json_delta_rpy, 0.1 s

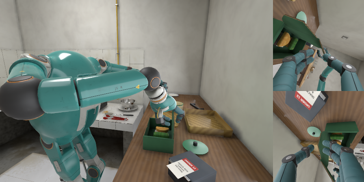R 587 -117 201, 31 55 -77, -95 14 -28, 22, tips 0 -20 146, 12 19 147, -12 19 147. L 523 179 238, 45 -85 -28, 37 -11 92, 24, tips 0 21 145, 12 -20 147, -12 -20 147. Base. Camera 596 -640 436, -28 93 -22, 96 29 0

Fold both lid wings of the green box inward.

{"left": {"position": {"x": -0.9, "y": 8.0, "z": 0.3}, "rotation": {"roll": 0.4, "pitch": 4.8, "yaw": 2.4}}}
